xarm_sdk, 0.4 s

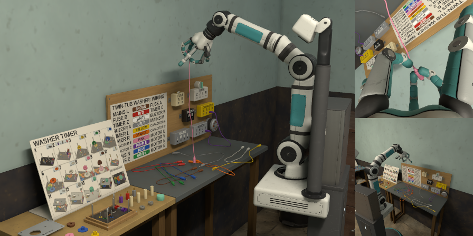R 574 -64 536, 70 -12 -71, 70 -12 71, 19, tips 0 -17 132, 112 -36 130, 11 14 133, -11 14 133, -113 -37 129. Base. Camera -268 1811 721, 42 -88 -22, -90 -43 0
arm.set_servo_cartesian([574.4, -64.0, 536.4, 134.9, 0.2, 80.2])
arm.set_gripper_position(102)
arm.move_thumb(0.0, -17.1, 131.9)
arm.move_index(111.9, -36.2, 130.1)
arm.move_middle(10.7, 14.0, 132.8)
arm.move_ring(-10.7, 14.1, 132.7)
arm.move_little(-112.6, -36.6, 128.9)
base.move(0.0, 0.0, 0.0)

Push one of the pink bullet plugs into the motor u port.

arm.set_servo_cartesian([574.3, -64.0, 536.5, 134.9, 0.2, 80.2])
arm.set_gripper_position(86)
arm.move_thumb(0.0, -17.1, 132.9)
arm.move_index(113.6, -36.8, 128.3)
arm.move_middle(-9.3, 13.0, 120.8)
arm.move_ring(9.2, 12.0, 122.7)
arm.move_little(-112.0, -36.8, 129.5)
base.move(0.2, -0.1, 0.0)
